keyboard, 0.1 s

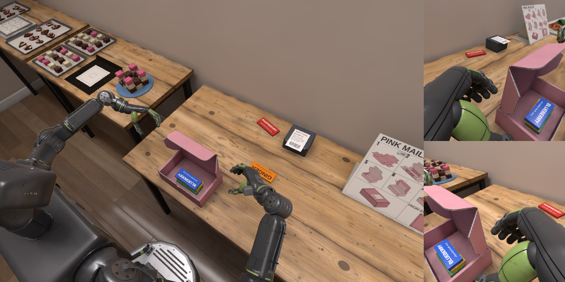R 15 815 423, -67 71 22, 16 -15 98, 64, tips 16 7 125, 21 86 125, 4 86 125, -13 86 122, -27 89 109. L -340 817 698, 37 72 -59, -91 14 -40, 64, tips 15 -7 124, 21 -86 125, 4 -87 125, -13 -87 122, -28 -89 109. Base. Camera 1842, -6 80 60, 100 8 0

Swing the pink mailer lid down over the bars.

R> a2 f8 w18 x13 thumb 0 2 0 index 0 -2 0 middle 0 -2 0 L> d18 f7 w3 x20 thumb 0 -2 0
